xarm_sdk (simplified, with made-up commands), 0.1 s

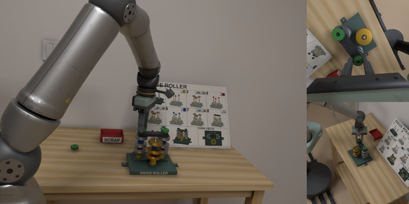R 533 30 984, 0 0 -100, -95 -31 0, 29. Base. Camera -213 -494 1319, 81 53 -25, 57 -81 12
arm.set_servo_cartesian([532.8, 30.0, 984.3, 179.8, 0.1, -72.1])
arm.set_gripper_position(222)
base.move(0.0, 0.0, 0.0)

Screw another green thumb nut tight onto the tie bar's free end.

arm.set_servo_cartesian([532.8, 30.0, 984.2, 179.8, 0.1, -98.6])
arm.set_gripper_position(140)
base.move(0.1, 0.0, 0.0)
